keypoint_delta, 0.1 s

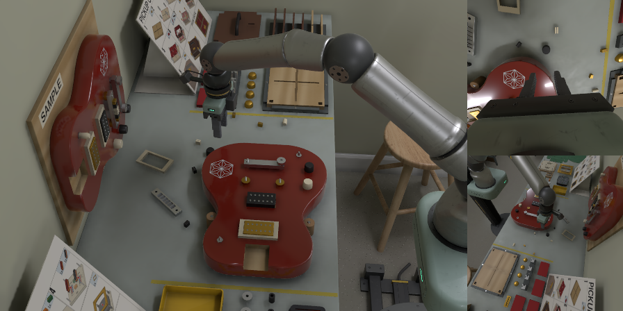R -56 1093 1205, 1 100 -1, 29 0 96, 37. Base. Camera 1207, -1 70 71, 100 2 0

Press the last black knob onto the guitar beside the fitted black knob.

R474523513507500499489500503 B500500500
